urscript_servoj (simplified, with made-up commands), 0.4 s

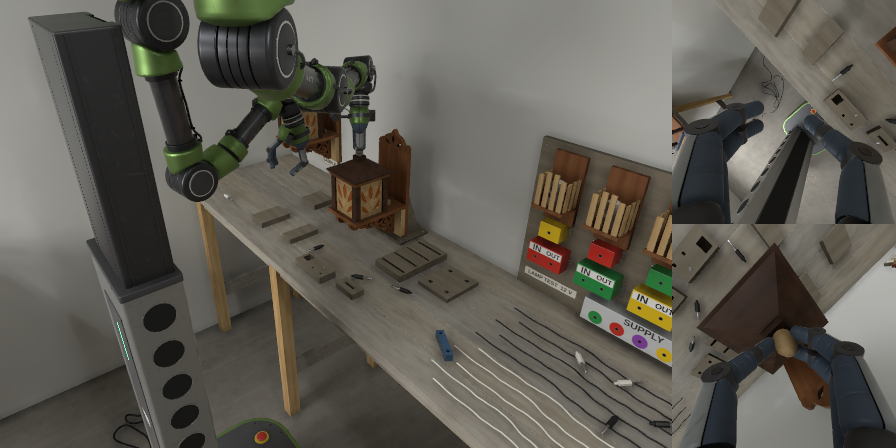R joints -38 61 30 -7 -113 -16, 624 200 1146, 18 22 -96, 58 76 29, 15, tips 0 -17 145, 12 15 147, -12 15 146. L joints 8 -2 126 15 -112 125, 408 290 1115, -18 33 -93, 56 -74 -37, 44, tips 0 31 145, 12 -30 146, -12 -30 146. Torso joints 824. Base. Camera -275 -934 1711, 50 71 -50, 81 -59 -3
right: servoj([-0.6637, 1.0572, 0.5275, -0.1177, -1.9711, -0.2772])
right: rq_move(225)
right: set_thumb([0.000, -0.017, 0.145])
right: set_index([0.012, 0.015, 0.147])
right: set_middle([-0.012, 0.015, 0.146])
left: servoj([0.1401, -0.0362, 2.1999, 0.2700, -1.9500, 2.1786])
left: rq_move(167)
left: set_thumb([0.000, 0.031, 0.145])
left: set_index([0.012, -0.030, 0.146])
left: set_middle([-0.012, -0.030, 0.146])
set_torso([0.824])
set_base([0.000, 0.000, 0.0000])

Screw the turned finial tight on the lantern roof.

right: servoj([-0.6593, 1.0565, 0.5288, 0.2823, -1.8765, 0.7889])
right: rq_move(254)
right: set_thumb([0.000, -0.001, 0.139])
right: set_index([0.012, 0.002, 0.142])
right: set_middle([-0.012, 0.003, 0.142])
left: servoj([0.1389, -0.0354, 2.1991, 0.2695, -1.9501, 2.1796])
left: set_thumb([0.000, 0.030, 0.145])
set_base([0.000, 0.000, -0.0003])
